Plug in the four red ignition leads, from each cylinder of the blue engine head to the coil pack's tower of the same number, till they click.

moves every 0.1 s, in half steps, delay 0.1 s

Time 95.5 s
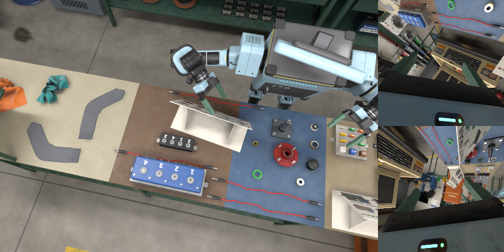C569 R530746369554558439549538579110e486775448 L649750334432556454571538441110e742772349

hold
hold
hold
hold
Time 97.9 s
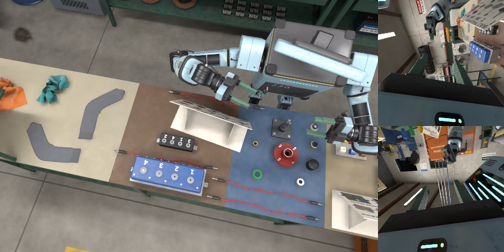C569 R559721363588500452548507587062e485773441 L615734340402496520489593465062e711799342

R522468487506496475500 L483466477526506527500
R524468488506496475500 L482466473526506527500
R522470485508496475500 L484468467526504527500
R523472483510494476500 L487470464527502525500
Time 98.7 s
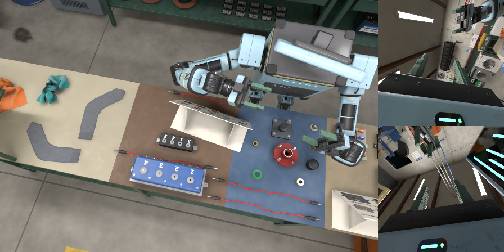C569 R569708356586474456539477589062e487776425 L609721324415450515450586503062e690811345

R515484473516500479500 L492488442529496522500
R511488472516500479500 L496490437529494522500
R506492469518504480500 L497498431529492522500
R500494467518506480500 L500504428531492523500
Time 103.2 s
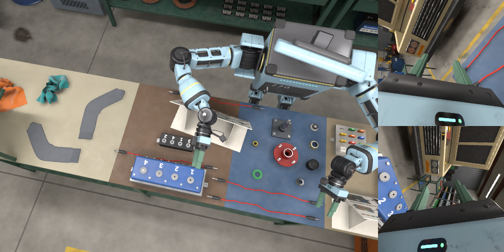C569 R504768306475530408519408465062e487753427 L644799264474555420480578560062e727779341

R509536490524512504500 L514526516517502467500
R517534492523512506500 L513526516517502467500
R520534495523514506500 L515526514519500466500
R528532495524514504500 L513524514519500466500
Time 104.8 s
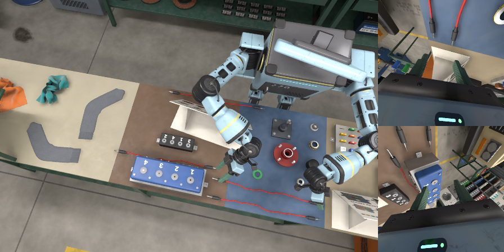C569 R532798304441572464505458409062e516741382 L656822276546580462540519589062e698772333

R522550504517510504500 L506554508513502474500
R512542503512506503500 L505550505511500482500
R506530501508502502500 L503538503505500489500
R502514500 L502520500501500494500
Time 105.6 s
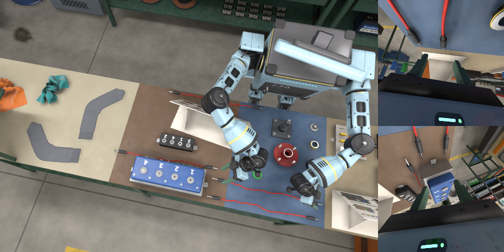C569 R537810305436574479499472404062e525747373 L657835278563572470543500590062e687779333

Re515474498
Re521462499
Re527454501
Re531454500
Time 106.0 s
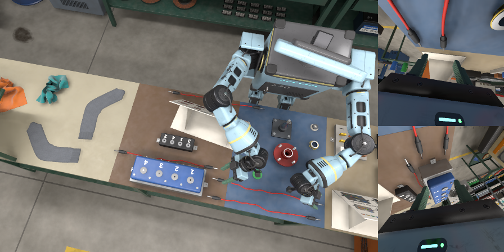C569 R537810305436574478499472404062e527742373 L657835277563572470543500590062e687779333

Re533458498
Re533462500 Le500494498
Re537460501
hold
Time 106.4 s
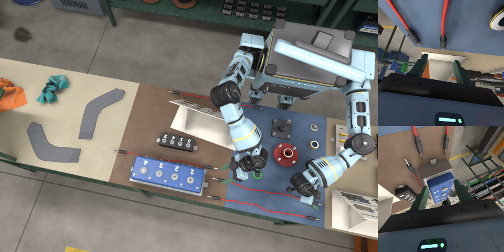C569 R537810305436574478499472404062e534733373 L657836277563572470543500590062e687778333

hold
hold
hold
R500498500
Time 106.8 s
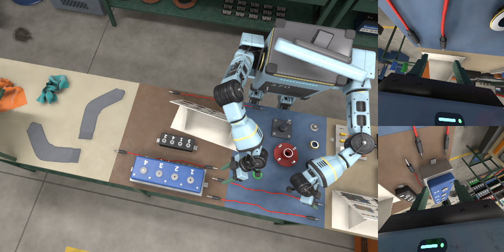C569 R537810305437574479499472404062e537730373 L657836277563572470543500590062e686778334

R500502500502500499500
R500528502509500496500e492526490
R501560504517500496500e485562480
R500588506526502494500e480596472
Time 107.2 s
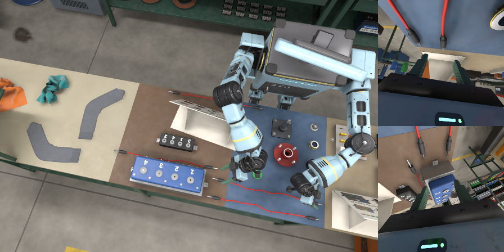C569 R537815306438576482499477403062e537732372 L657836278563572470543500590062e687778333

R499592504531502493500e486608474
R500586508528500495500e495598478
R500562506519500497500e501570488
R501530502509500498500e501536494
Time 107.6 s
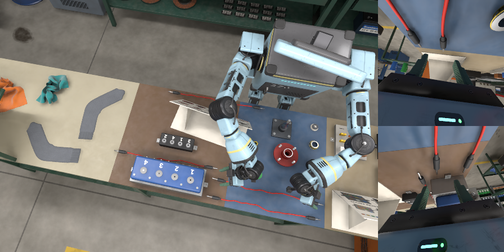C569 R537833307441581499497497400062e534754367 L657836277563572470543500590062e687778333

R501512502
hold
R500498500500500500500
hold
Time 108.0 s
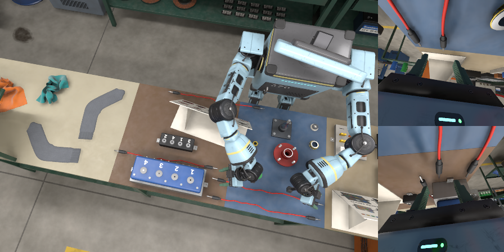C569 R537836307441581501498500400062e534759366 L657835277563572470543500590062e687778333

R500502498500500500474 L500502500500500500474
R503514495 L505514497
R504530491500502500500 L512530495500498500500
R504542493 L512544495
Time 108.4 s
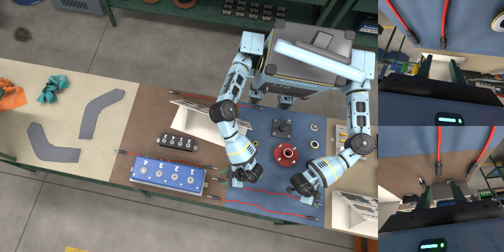C569 R538838306441581502497500400038e535759366 L658837277563572470543500590036e687779333

R501546496 L505548497
R500540500 L500542500
R500530500500500500500 L498532500
R500520500 L498520500
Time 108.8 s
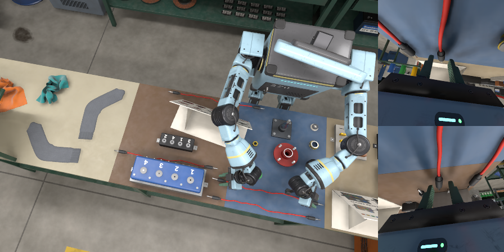C569 R538847306441581502496500400036e538766364 L659847277563572471542500591036e686784334

R500512500 L500512500
R500504500 L502506500
hold
L500500500
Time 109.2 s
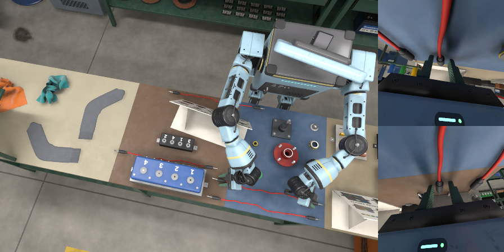C569 R538849305441581502496500400036e538768364 L659849277563572470543500590036e685786335

R500500502500500500464 L500500500500500500464
hold
hold
hold
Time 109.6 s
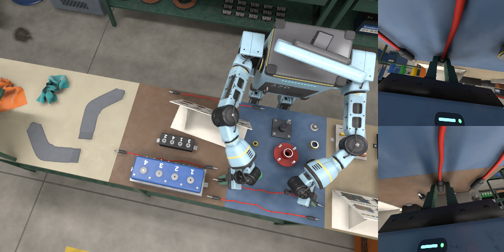C569 R538849306441581502496500400018e538768364 L659849277563572470543500590017e685786335

hold
hold
R508478500498502491500 L493478502500496508500
R518456501496504483500e479462511 L484454504500492516500
R530442506494506476500 L471434509498488524500
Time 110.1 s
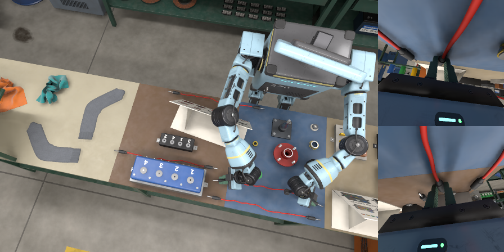C569 R539847306443582502496500400016e537767365 L658848277562573471542501591016e686785334

R540446512493506469500 L460432512499486529500
R547454516492508467500 L453432513500486531500
R550458515492508467500 L449436512498486531500
R551464517492508465500 L446442511498484531500e497472495
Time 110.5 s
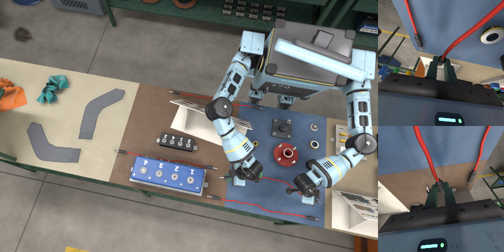C569 R547835308462592500491496401016e529758369 L650833279548584475532510594016e689778333

R551470517492506465500 L443446512498484531500e493474496
R551476517492506467500 L441448514498486531500
R555478520492508467500e469494523 L439450511498486531500
R556482523492508465500e469498523 L439456511498484531500
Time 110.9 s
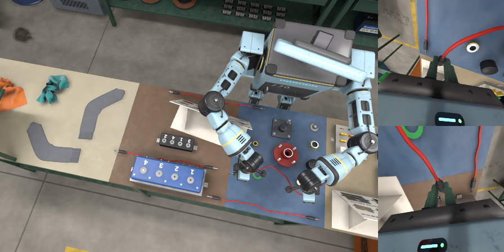C569 R558828312486599495484493402016e521756374 L638821282530593478517517597016e688772333

R555482520492506467500 L437456511498486531500
R549484519493506469500 L444462510499488527500
R541488517494506474500 L452466508500488523500
R532492512495504480500 L463476507499490518500
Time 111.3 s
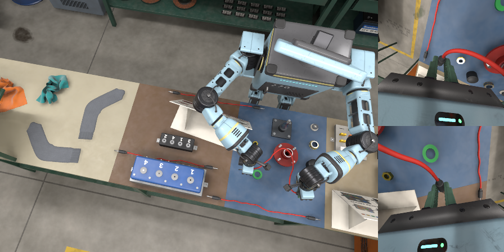C569 R570825316510599489477492403016e514756379 L625811284511597479503520598016e685770333

R523494508497502487500 L474484504499494512500
R511496505500502494500 L487492503500498506500
hold
R500500500500500498500
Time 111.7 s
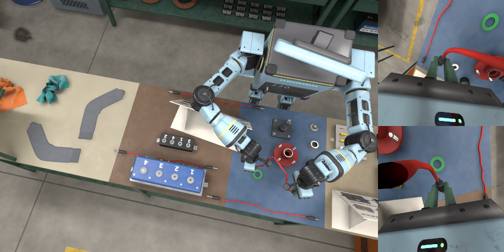C569 R575823319520597486474492404016e512758381 L619807285502598480496520598016e684770333

hold
hold
hold
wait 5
Le506480500
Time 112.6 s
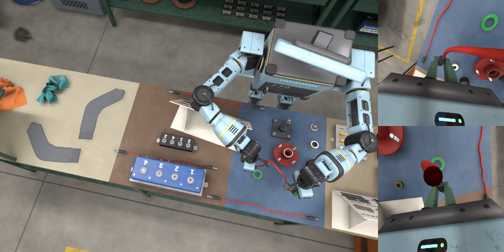C569 R575823319521597487474492404016e512758382 L619807285502598480496520598016e684770333

Le509462498
Le508454500
Le506454501
Le505454503
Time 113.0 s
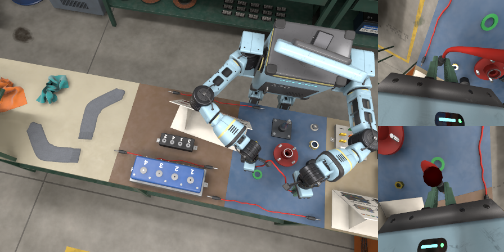C569 R575823319521597487474492404016e512758381 L619807285502598480496520598016e685763333

L500502500e501456504
Le499454506
Le494456507
R500500500 Le492458508
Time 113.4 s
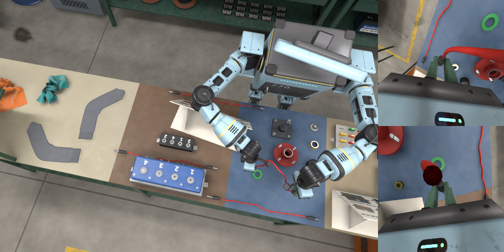C569 R575823318521597487474492404016e512758381 L619807285502598479496521598016e685753333

Le493452513
Le489458512
Le484460513
L500498500e484460514
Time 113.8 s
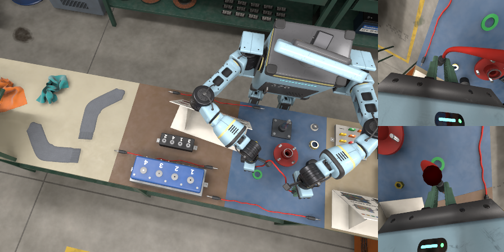C569 R575823319521597487474493404016e512758381 L619807285502598480496521598016e683744336

L502500499500498500500e493476511
hold
L500502500500500500500
hold
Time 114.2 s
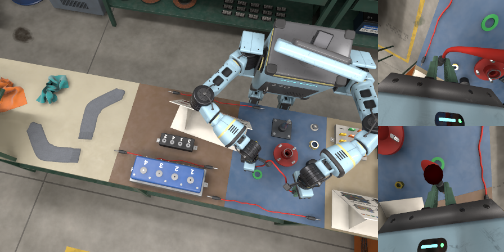C569 R575823319521597487474492404016e512758381 L619807285502598480495521598016e681738338

hold
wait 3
B500498500
B500496500
B500493500
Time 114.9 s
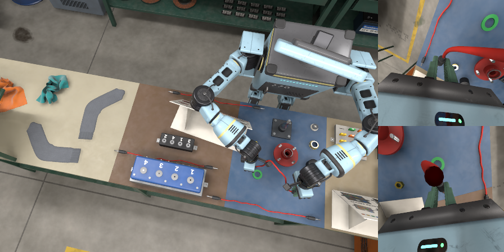C569 R575823318521597487474492404016e511758382 L619807285502598479496521598016e681738338

B500490500
B500487500
B500484500
B500482500
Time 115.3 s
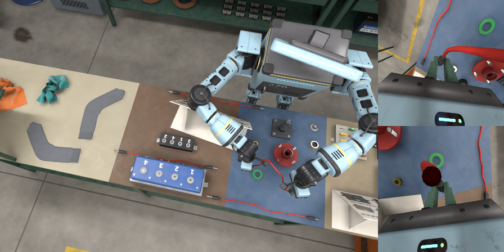C569 R571823319521597487474492404016e507758382 L615807286502598479496521598016e677738338

B500480500
B501477500
B501475500
B500473499
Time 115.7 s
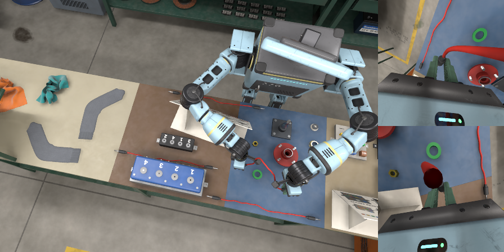C569 R562823321521597487474492404016e499758384 L606807288502598479496521598016e668738340

B500471499
B500469500
B500467500
L500500500 B501466500
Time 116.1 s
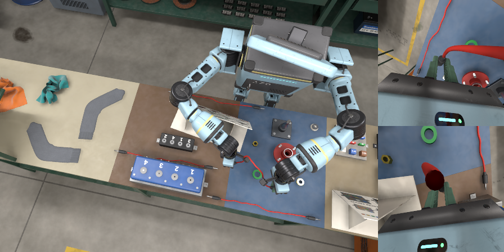C569 R549823324521597487474492404016e486758387 L593807290502598479496521598016e655738343

B501464500
B500463500
B500463500
B501462499
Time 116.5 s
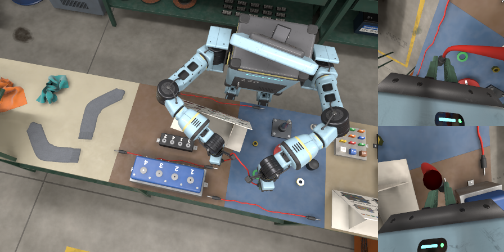C569 R534823327521597487474493404016e471758390 L578807293502598479496521598016e640738346

B501461499
B500460500
B500461500
B501461500
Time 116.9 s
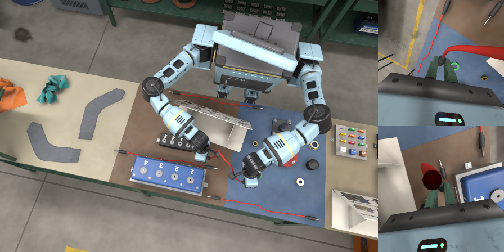C569 R517823330521597487473493404016e454758394 L561807296502598480496521598016e623738349

B501461500
B500461500
B500462499
B500463499
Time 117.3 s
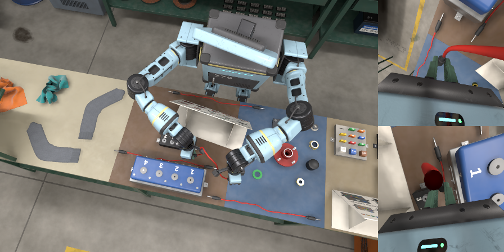C569 R500823334521597487473493404016e437758397 L544807300502598480496521598016e606738353

B501464500
B501466500
B500467500
B500468500
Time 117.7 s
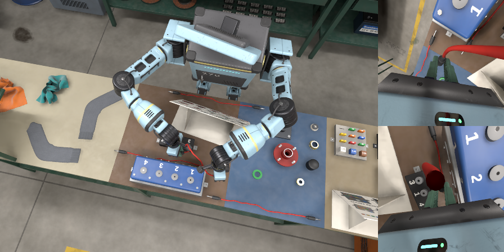C569 R484823337521597487473492404016e421758400 L528807303502598479496521598016e591738356

B500470500
B501472500
B501474500
B500477500
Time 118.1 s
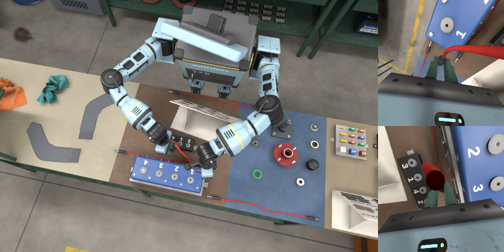C569 R471823340521597486473492404016e408758403 L515807306502598479496521598016e578738358

B500479499
B500482499
B500484500
B500487500
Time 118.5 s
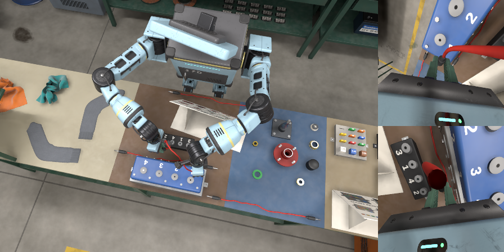C569 R462823342521597486473492404016e399758405 L505807308502598479496521598016e568738360

B500489500
B500492500
B500495500
hold
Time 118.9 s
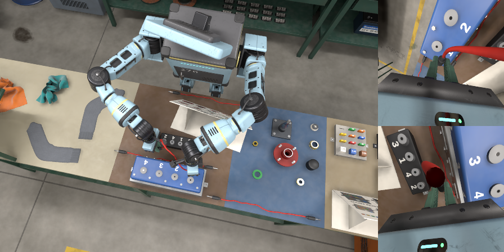C569 R457823343521597487473492404016e394758406 L501807309502598479496521598016e564738361

hold
hold
hold
hold
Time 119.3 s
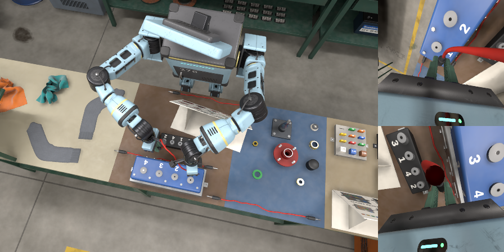C569 R457823343521597487473492404016e394758406 L500807309502598479496521598016e563738361

R502500500 L498500500
R516496502498500493500 L490496499500496508500
R530490504495500486500 L477492500497490518500
R539484508495504480500 L462486503498486524500
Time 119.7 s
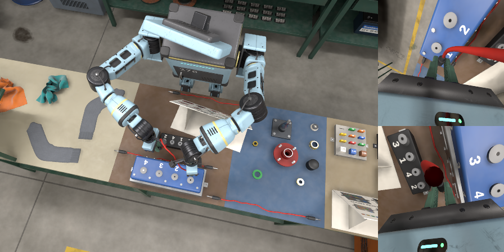C569 R458823343523596486473492404016e394758406 L499807309500598479495521598016e563739361

R545482516494506474500 L450484508498486531500
R547484518493506471500 L446484509498484532500
R549484519493504471500 L445482506497484534500e508496500
R547482516493506471500 L443482506497484534500e504494501
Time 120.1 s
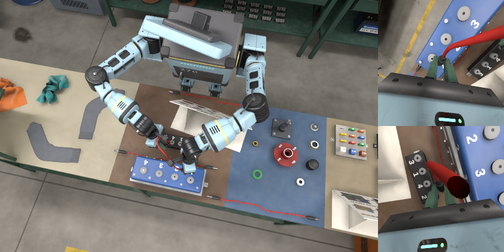C569 R468820346539590480468493405016e391761409 L490804310482595476479520596016e566739361

R549484517493506471500e489514512 L445484506497484534500
R549490517492506473500 L445490506500486533500
R548488512492504473500 L444484502497486534500
R550496515495504472500 L444496502498484532500
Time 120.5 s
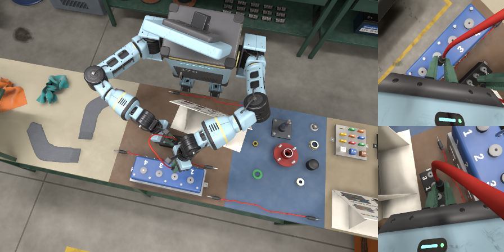C569 R478816350555579473463495407016e388764412 L477800311461588472464514592016e567738361

R550496513493506471500 L442496502498484532500
R547502510492506475500 L446500501498486531500
R544510505495504478500e508524494 L453508496497488526500e479504501
R535516501498502485500 L465516493499492520500e475504502
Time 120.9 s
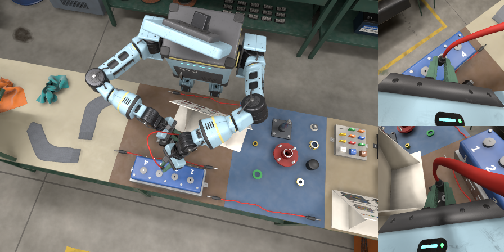C569 R489816352569565467458498409016e388771412 L465799312445576465451505587016e564740361

R521518497498502491500 L473518493499494512500e477510500
R511512499 L487512495
hold
hold
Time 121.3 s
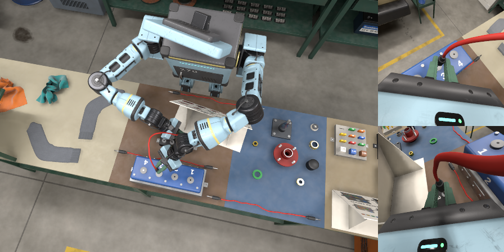C569 R494819352573559466457501410016e390774411 L459803310440570462446500584016e560742361

hold
L500502500
hold
R500502500
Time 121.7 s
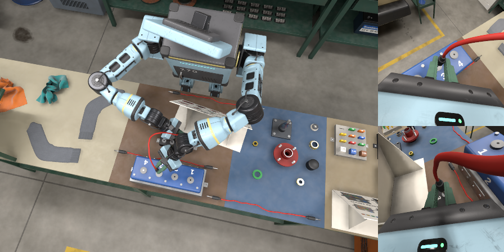C569 R495819352573559466457501410016e390774411 L459802310440570461446500584016e560742361

R503510497 L498506500
R508518494 L499514498
R507520496 L499518498
R503520497 L499516498500500502500
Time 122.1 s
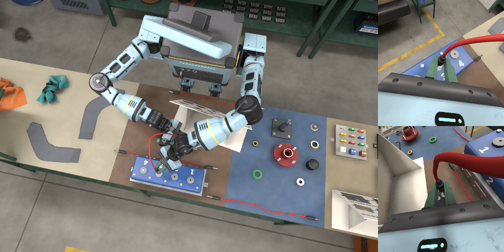C569 R496822351573559466457501410016e390776410 L459805310440570461446500584016e559743361

R500522498 L500518500
R500522500 L500518502
R500518500 L500516500
R500514500 L500514500
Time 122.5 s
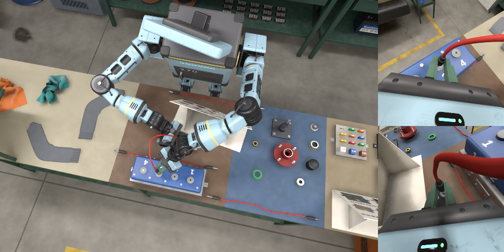C569 R496826351573559466457501410016e391778410 L458808310439569461446500584016e559745360

R500514500 L500514500
R500512500 L500512500
R500508500 L500508500
hold
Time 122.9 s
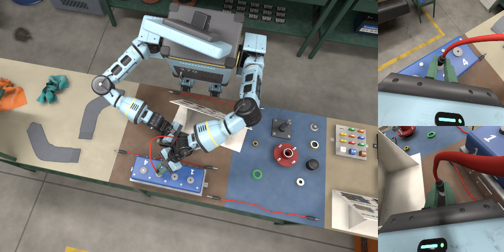C569 R496829351573559466457501410016e392780410 L458811310439569461446500584016e558746360

hold
R500514500 L498514500e494502500
R500528498 L498528500e490510499
R500538498500500500500 L498536500e492516498
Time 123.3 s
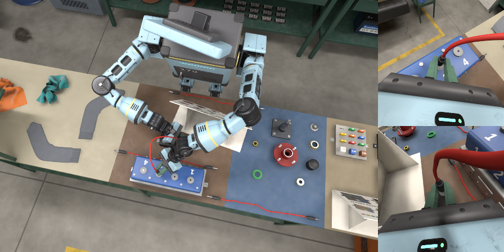C569 R496830351573558465457500410017e392781410 L458812310439569461446500584016e558746360

R500536498 L498538501502500500500e492516498
R500544498 L498546501
R502544499 L498548501
L498532501
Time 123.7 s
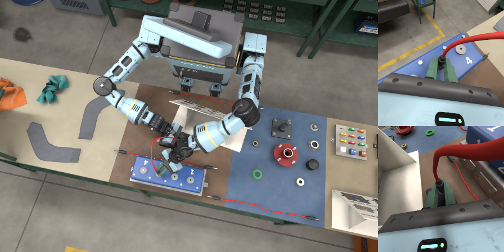C569 R496834351574557464457500410016e392784411 L458817310438567460446500584017e557748360

hold
R500530498
hold
hold
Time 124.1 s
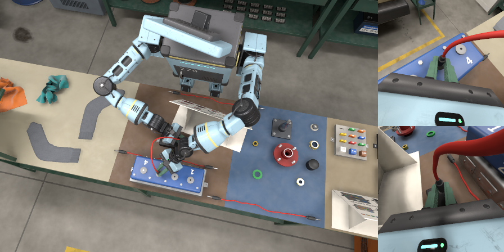C569 R496834351575556464457500410016e392785411 L458817310438567460446500584016e557749359

R500514498501500502500 L498514501502500499500e503512497
R500502498500500500500 L496500499502500500500e512514495
R502498499 L496498499502500500500e511512497
Le502504500
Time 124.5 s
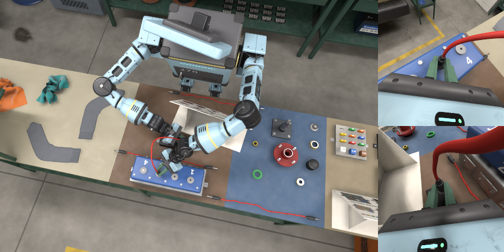C569 R496834351575555464457500410016e391785411 L458817310438567460446500584016e559750359

hold
hold
R502498499498500500511 L496498499500500502511
hold
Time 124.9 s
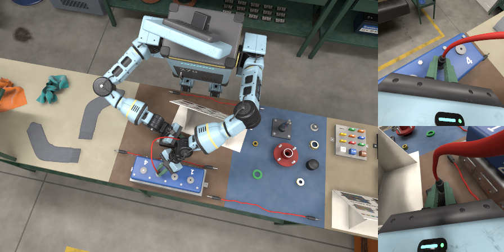C569 R496834351574556464456500410018e392785411 L458816310438567460446500584017e559751359

L500500500
hold
R495500503 L504498501
R481486510501498502500 L520486511501502496500
